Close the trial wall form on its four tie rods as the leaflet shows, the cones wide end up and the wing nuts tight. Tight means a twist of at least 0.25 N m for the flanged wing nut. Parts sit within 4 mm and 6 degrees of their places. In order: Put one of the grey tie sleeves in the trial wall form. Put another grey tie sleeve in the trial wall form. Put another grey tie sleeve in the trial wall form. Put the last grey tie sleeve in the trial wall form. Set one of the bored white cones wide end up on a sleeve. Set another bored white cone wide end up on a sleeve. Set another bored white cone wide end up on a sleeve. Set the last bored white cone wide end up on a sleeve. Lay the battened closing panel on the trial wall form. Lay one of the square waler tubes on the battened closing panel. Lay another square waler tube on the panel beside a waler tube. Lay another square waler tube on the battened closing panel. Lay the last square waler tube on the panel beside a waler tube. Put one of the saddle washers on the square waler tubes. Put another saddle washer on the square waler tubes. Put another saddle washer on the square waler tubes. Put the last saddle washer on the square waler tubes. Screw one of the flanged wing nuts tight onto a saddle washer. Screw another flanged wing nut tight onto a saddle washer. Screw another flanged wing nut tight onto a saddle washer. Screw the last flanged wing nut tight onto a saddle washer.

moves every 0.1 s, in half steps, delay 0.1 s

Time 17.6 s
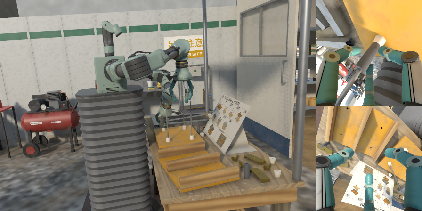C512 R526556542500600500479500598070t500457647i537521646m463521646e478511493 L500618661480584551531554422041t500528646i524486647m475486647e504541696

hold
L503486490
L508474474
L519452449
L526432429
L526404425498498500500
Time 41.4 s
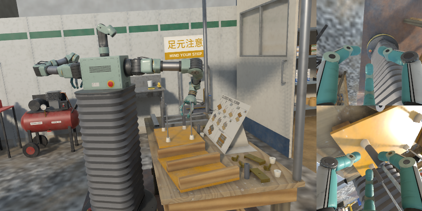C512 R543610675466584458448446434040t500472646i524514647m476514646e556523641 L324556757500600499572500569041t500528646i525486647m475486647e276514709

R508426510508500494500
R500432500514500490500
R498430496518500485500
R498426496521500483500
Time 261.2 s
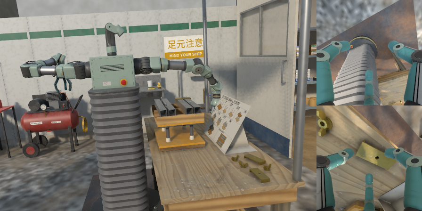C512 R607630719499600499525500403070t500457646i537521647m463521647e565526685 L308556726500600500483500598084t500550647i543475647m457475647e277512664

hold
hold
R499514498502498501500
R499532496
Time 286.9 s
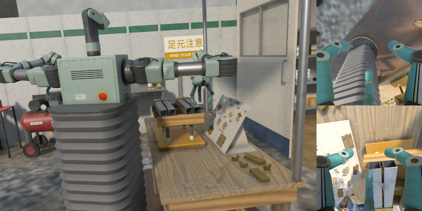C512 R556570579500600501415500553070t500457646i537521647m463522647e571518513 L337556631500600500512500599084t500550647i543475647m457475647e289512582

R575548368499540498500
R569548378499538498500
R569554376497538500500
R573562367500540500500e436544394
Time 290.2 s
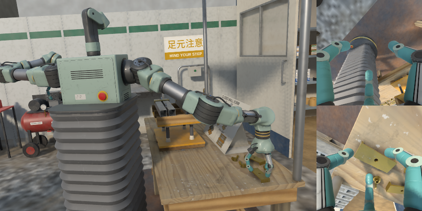C512 R604633496500600500485500599070t500457646i537521647m463522647e542554470 L337556632500600500512500599084t500550647i543475647m457475647e290512582

R500536500t500512500i489494500m511494500
R500520500t500512500i489494500m511494500
Rt500505500i489494499m511493499
Rt500495500i488493500m511493500
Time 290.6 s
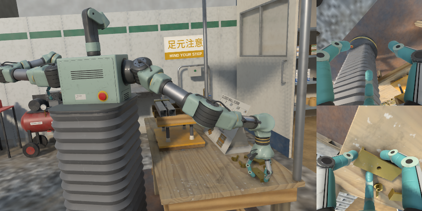C512 R604639496500600500487500599048t500467647i527516647m472516647e542558472 L337556632500600500512500599084t500550647i543475647m457475647e290512582

R499498498t500503499i497499499m502499499
Rt500508498i494497497m506497497
Rt500512498i489496495m511496495
Rt500509498i488494495m512494495
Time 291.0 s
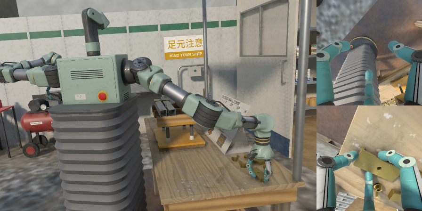C512 R604639496500600500487500599045t500468646i526514647m473514647e542558472 L337556632500600500512500599084t500550647i543475647m457475647e290512582

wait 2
R494482505
R488464513500498500500m512495496
R472434532500492500500e492470470
R454408554500484500500e490458461
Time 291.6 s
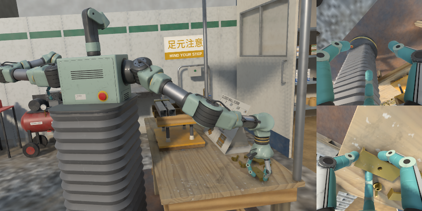C512 R604637497500600500486500599043t500469646i525513647m474514646e542557471 L337556632500600500512500599084t500550647i543475647m457475647e290512582

R435388575500474500500i488496496e497434457
R422380590500468500500e507420465
R414384599500462500500
R413392600500460500500
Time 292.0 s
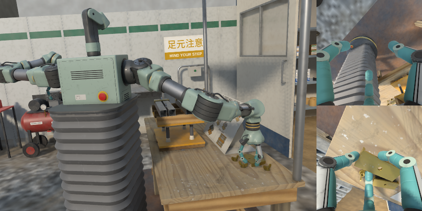C512 R596622507501600499476501597043t500470646i525514647m474514646e541549465 L337556631500600500512500599084t500550647i543475647m457475647e290512582

R420410588500464500500
R434426574500468500500m513496496
R450444555500476500500
R459454544498480501500
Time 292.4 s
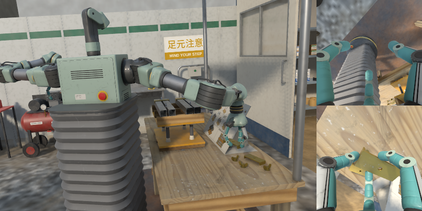C512 R584608522502600499457502590043t500470646i525514647m474514646e544539464 L337556632500600500512500599084t500550647i543475647m457475647e290512582

R459454547500478500500
R449446558500474500500e527480524
R434430579500464500500i488497496e539474538
R420416597500456500500e552468556
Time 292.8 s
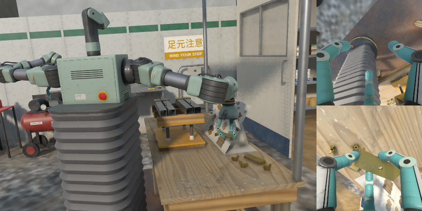C512 R577601529502600498447502584043t500470646i525514647m474515647e547535466 L337556631500600500512500599084t500550647i543475647m457475647e290512582

R408406610500450500500e564460579
R402406615500446500500e570460595
R397406616499444498500e574460616
R397410616499444498500t500506498m513496496
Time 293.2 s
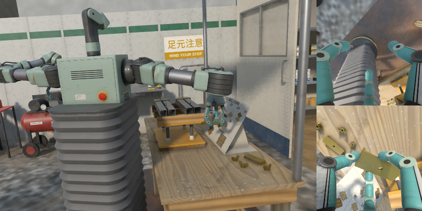C512 R564587546503600499428503569043t500471646i525515647m474515647e556529476 L337556632500600500512500599084t500550647i543475647m457475647e290512582

R403416608499450498500
R413426600500454500500
R423438586500462500500
R433448575500466500500
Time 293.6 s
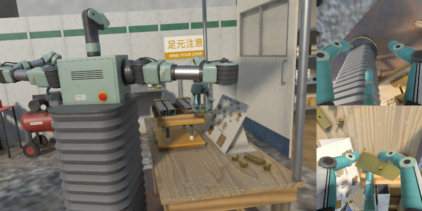C512 R549575563504600498411505546043t500471646i525515647m474516647e567523497 L337556632500600500512500599084t500550647i543475647m457475647e290512582

R434450574500468500500i487497496m513496496
R429450580500468500500
R417446597500464500500e508444655
R405444613500460500500e495430674
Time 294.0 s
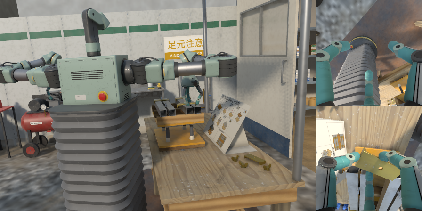C512 R539567576505600499404505529043t500471646i525516647m474516647e571517516 L337556632500600500512500599084t500550647i543475647m457475647e290512582

R394450625502458499500e479430689
R391462627502460499500e463436686
R397492616502464499500m513497495e456464669
R413520598501470502500e454490641
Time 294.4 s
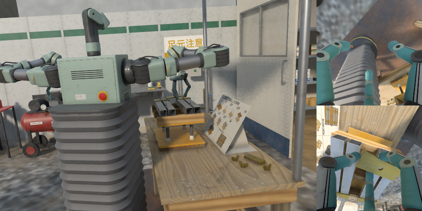C512 R524560594506600500400506508043t500471646i525516647m474516647e569507544 L337556632500600500512500599084t500550647i543475647m457475647e290512582

R439540567501478502500e467508596
R463544540501486502500
R483534517
hold
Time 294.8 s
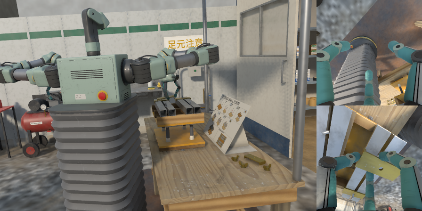C512 R512564608506600501400506494043t500472646i525516647m474517647e563505562 L337556632500600500512500599084t500550647i543475647m457475647e289512581

hold
hold
hold
hold
hold
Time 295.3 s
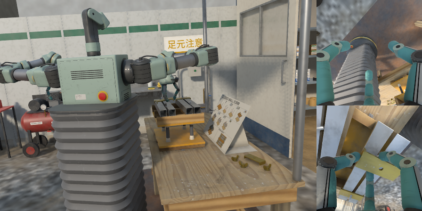C512 R511567609506600501400506493043t500472646i525516647m474517647e563507564 L337556632500600500512500599084t500550647i543475647m457475647e289512581

R503498497
hold
hold
R502496496
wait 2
R506510498499498508500
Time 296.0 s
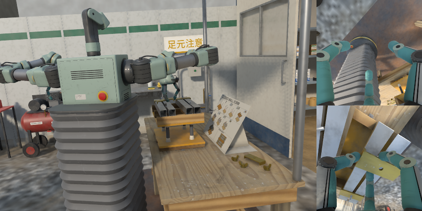C512 R512567609506600501400506493043t500472646i525516647m474517647e563507564 L337556632500600500512500599084t500550647i543475647m457475647e289512582

R509522498499494517500
R511530498499494520500
R509530498499494517500
R506524498
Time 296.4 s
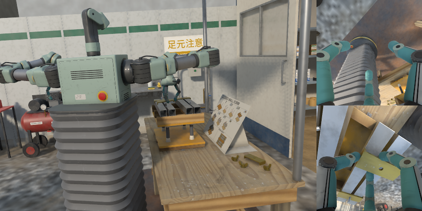C512 R512569608500600500400500491043t500472646i525516647m474517647e565509561 L337556632500600500512500599084t500550647i543475647m457475647e289512582

R503518497500498506500
R500510497
hold
hold
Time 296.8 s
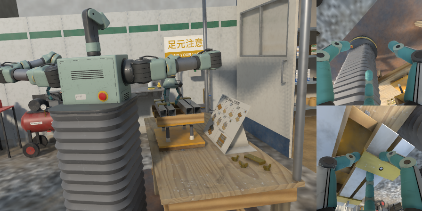C512 R513573608495600500401495489043t500472646i525516647m474517647e566512559 L337556632500600500512500599084t500550647i543475647m457475647e289512582

R500498497
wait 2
R502504499
R502510499t500503499i490498497m510497497
R502510499t500501500i497499499m503499499
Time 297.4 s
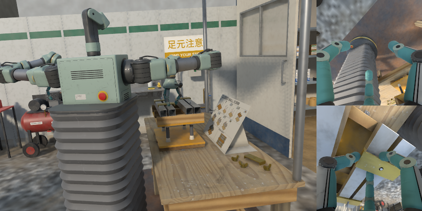C512 R513574608495600500401495489043t500472646i525516647m474517647e566512559 L337556632500600500512500599084t500550647i543475647m457475647e289512582

Rt500499500i501500500m499500500
R502500499t500498500i502501500m498501500
Rt500496500i502502500m498502500
Rt500492501i507504500m494504500
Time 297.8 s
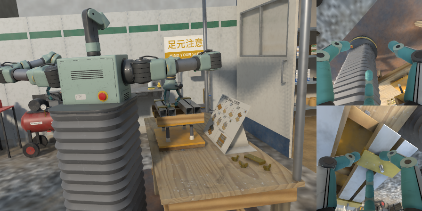C512 R513575609495600500401495489046t500471646i527516647m473517647e566513559 L337556632500600500512500599084t500550647i543475647m457475647e289512582

Rt500493501m494502500
Rt500495501
Rt500497500i502500499
hold
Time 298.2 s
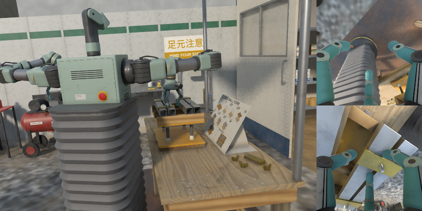C512 R513575609495600500401495489060t500463647i533520647m467520647e566513559 L337556632500600500512500599084t500550647i543475647m457475647e289512582

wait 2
R497498497
R492498497
R485498495
R482498495
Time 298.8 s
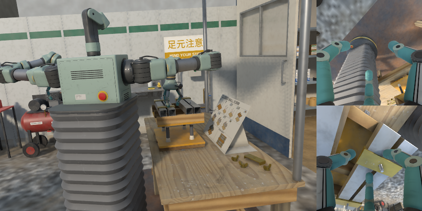C512 R513575609495600500401495489062t500461646i533519646m466520647e566513559 L337556632500600500512500599084t500550647i543475647m457475647e289512582

R482498495
hold
hold
R497498497
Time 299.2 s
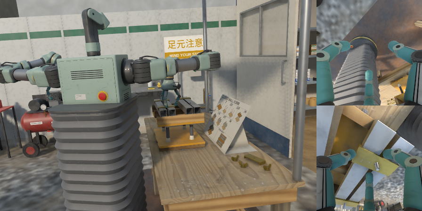C512 R510575608495600500401495489062t500461646i533519646m466520647e565513560 L337556632500600500512500599084t500550647i543475647m457475647e289512582

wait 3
R504484499
R510470499
R517452501
R518442500499500498500
